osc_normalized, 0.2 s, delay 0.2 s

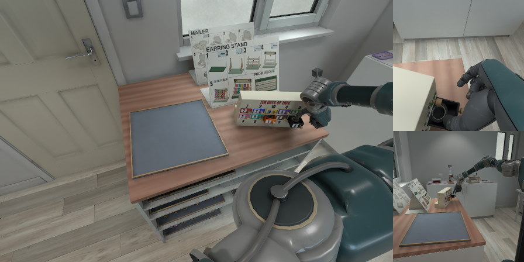R 88 -769 917, 35 -27 -90, -85 -50 -18, 35, tips 15 12 124, 15 82 126, 7 43 74, -10 40 66, -22 39 59. Base. Head -50 48. Camera 100 -67 1426, 43 -51 -74, -77 -64 0

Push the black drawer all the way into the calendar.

[0.002, -0.003, 0.003, -0.006, 0.000, 0.001, 0.26, 0.000, 0.000, 0.000, 0.000, 0.000, 0.000, 0.000, 0.000, 0.000, 0.000, 0.000, 0.000, 0.000, 0.000, 0.000, 0.000, 0.000, 0.000, 0.000, 0.000]
